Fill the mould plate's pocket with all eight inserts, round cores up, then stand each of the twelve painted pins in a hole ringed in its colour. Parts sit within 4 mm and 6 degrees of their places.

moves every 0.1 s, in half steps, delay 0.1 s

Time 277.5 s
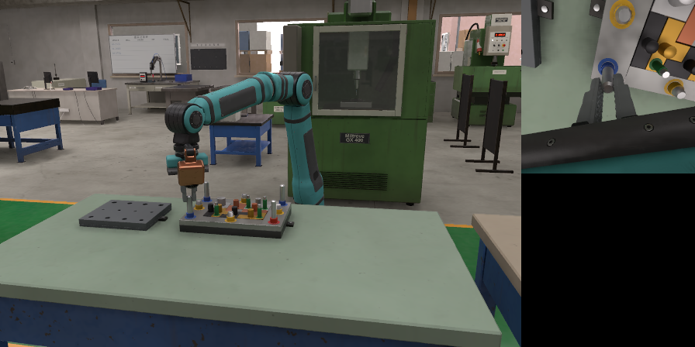C515 R449600547500600500596500528015

R502498501500500500535
hold
hold
hold
R503494503
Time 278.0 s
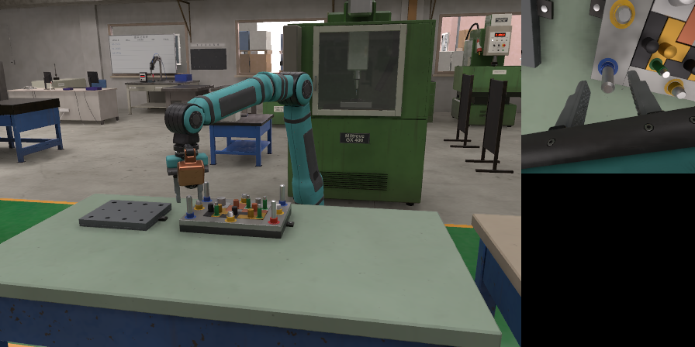C515 R449600547500600500596500528050

R503480503
R503460503
R508430502
R516404503
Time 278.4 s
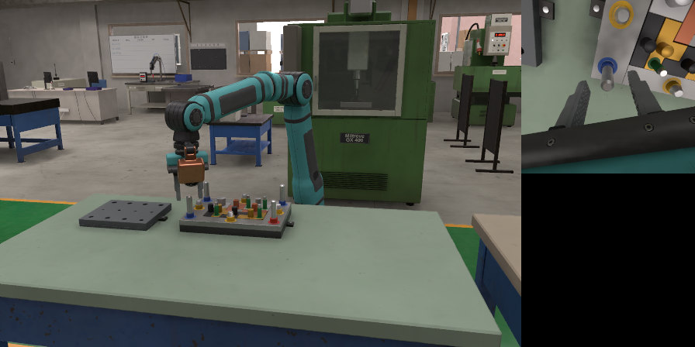C515 R449597547500600500596500528050

R532386503
R550380507
R570384510
R584394512
